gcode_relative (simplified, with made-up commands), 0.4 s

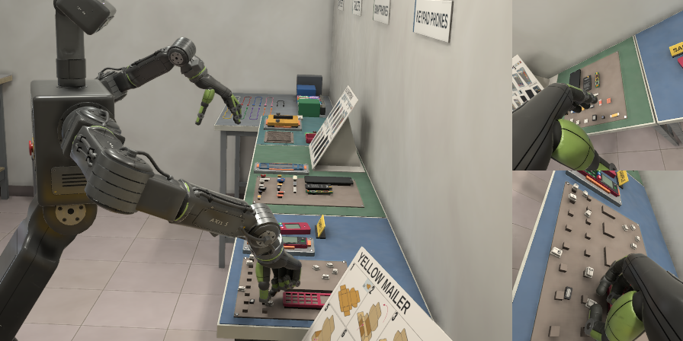R 376 -384 894, 0 0 -100, 68 73 0, 5, tips 17 33 106, 18 61 108, 6 43 74, -10 40 66, -21 39 60. L 448 304 1145, 0 0 -100, -100 0 0, 96, tips 15 12 123, 21 -106 124, 4 -106 125, -13 -107 122, -28 -104 102. Base. Camera -83 -1639 1505, 31 92 -24, 95 -31 3

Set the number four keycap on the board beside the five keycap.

T1 G91 G1 X-0.8 Y0.1 Z-8.0 A0.0 B0.0 C0.0 S4.8
